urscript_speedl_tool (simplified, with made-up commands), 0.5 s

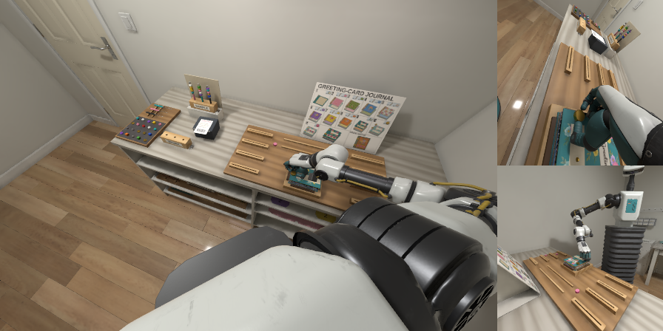R 206 650 406, 1 100 0, -77 1 64, 14, tips 17 27 107, 17 67 107, 7 43 73, -9 40 64, -22 40 57. Base. Head -25 55. Camera 733, 0 82 57, 100 0 0

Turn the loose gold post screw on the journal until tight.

speedl(in_tool([0.003, 0.004, 0.000, -0.01, 0.00, -1.13]), a=5)
rq_move(218)
set_thumb([0.000, 0.000, 0.000])
set_index([0.000, 0.000, 0.000])
set_middle([0.000, 0.000, 0.000])
set_ring([0.000, 0.002, 0.002])
set_little([0.001, -0.002, 0.004])
set_base([0.000, 0.000, 0.000])
set_head([0.00, 0.00])
